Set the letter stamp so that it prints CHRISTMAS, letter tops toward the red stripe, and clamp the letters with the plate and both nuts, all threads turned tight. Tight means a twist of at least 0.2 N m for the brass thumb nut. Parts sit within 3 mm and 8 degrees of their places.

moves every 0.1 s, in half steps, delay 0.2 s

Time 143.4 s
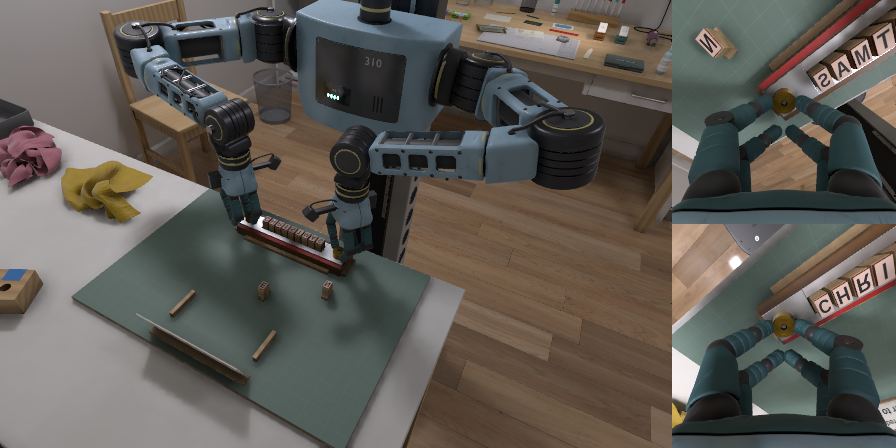C542 R454652426500600500541500409018t518483630i519517631m481507627r481494627e401588480 L509652404500600500468500595020t518518631i519482631m481490629r481510629e581580385

R502498498500486500500t500499500i500501500m500501500r500499500 L491498480500656500500t500494498i500508497m500502499r500498499
R504496490500434500500t500497500i500503500m500503500r500497500 L487500481500656500500i500509497
R507496486502398500500t500495500i500505500m500505500r500495500 L483500485500652500500e484500497
R509496484500378500500t500494500i500506500m500511502r500489502 L485498489500630500500t500495498i500508497
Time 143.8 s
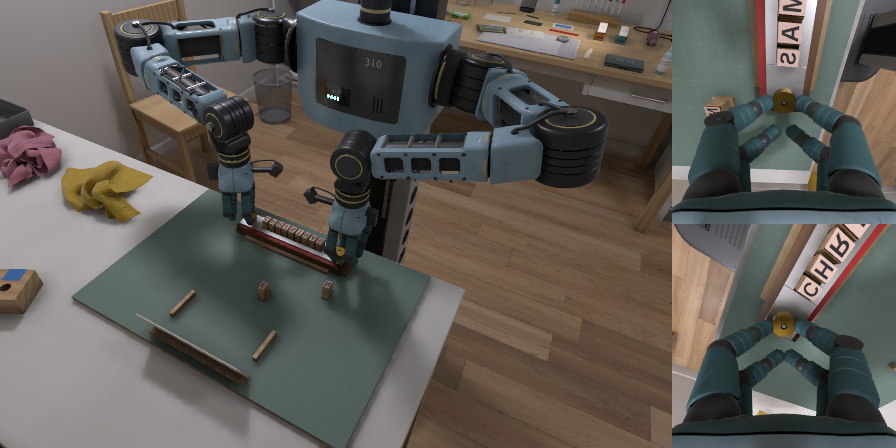C542 R453652428500600500506500400019t518482631i519518631m481507628r481493628e400587481 L509652401500600500542500591020t519518631i519482631m481489629r481510629e581580385

R513496485500374500500t500504500i500496500m500507503r500493503 L486498495500600500500t500496499i500506498
R513500487500388500500t500509498i500486496m500494499r500506499e509494480 L494498498498542500500t500499499i500502499
R510502491500410500500t500504500i500495500m500501502r500499502 L504498502498486500500t500501500i500499500m500499500r500501500
R508504496500442500500t500504499i500493498m500496499r500504499 L512496507500428500500t500503500i500497500m500496500r500504500
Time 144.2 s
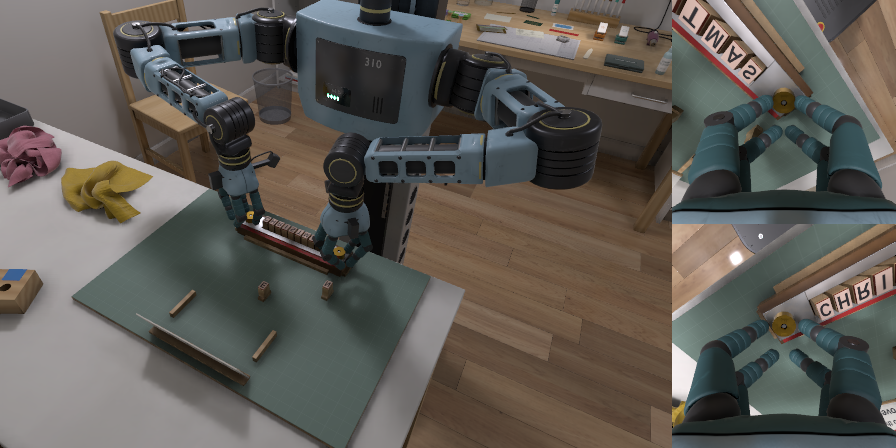C542 R455652425500600500564500423029t518477631i519523631m481515629r481485629e401587479 L506652398500600500596500528020t519518631i519482631m481491628r481509628e579580384

Rt500512495i500481492m500486494r500514494 L517494511500388502500t500505500i500495500m500494500r500506500e518496503
Rt500519492i500472486m500476487r500524487 L517496515500364502500t500506500i500495500m500490502r500511502e516494503
Rt500516494i500476489m500483491r500517491 L517496519500356500500t500503500i500497500m500490502r500510502e512494503
Rt500514495i500478491m500489495r500511495 L513498521500352500500m500492502r500508502e504494502
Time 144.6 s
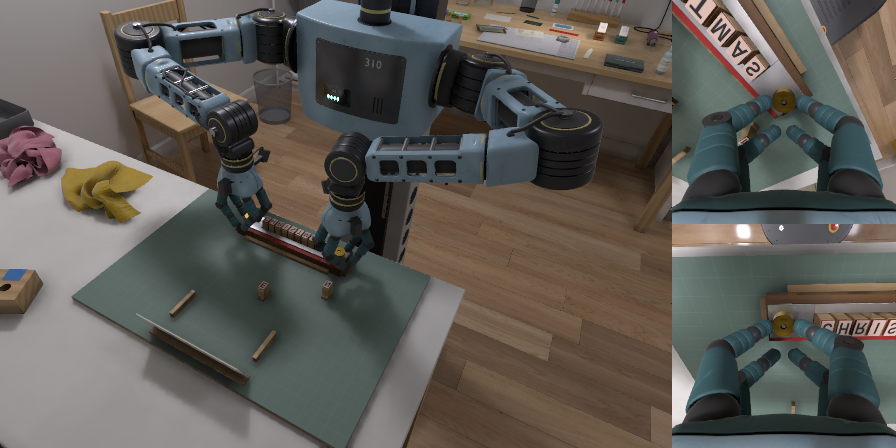C542 R456652424500600500589500454019t518482630i519517631m481510629r481490629e402587477 L507652399500600500587500550025t519521631i519479631m481488628r481512628e580580385

Rt500512496i500480492m500491496r500509496 L509498524500352500500m500494501r500505501
Rt500511496i500482493m500493497r500507497 L505498524500352500500r500503501
Rt500510497i500484494m500494498r500506498 L499498524500352500500m500498501
Rt500509497i500485495m500496498r500504498 L495500524500350500500
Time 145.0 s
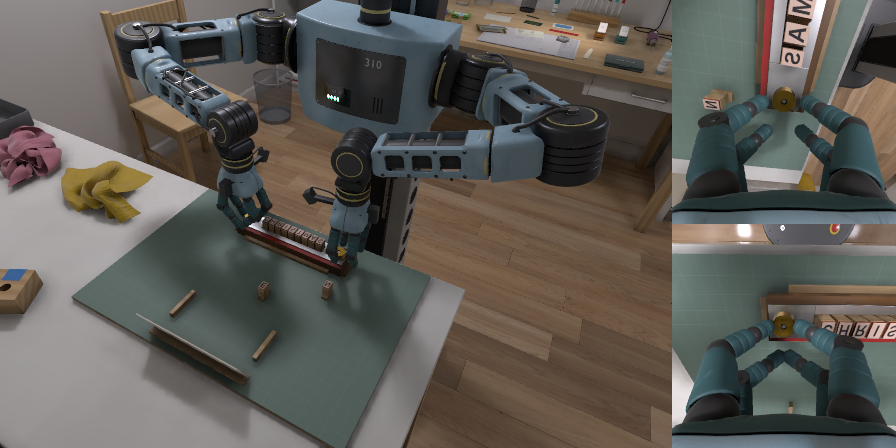C542 R456652424500600500589500455017t518483630i519517630m481506627r481495627e402587477 L509652401500600500533500594032t519524631i519476631m481479630r481521630e582579385

Ri500486495 L491500522500350500500r500501500e482496497
Rt500508498i500487496m500497499r500503499 L487500519500350500500
Rt500507498i500488496m500498499r500502499 L483500517500356500500t500496500i500505500m500505500r500495500
L483502513500374500500r500495500
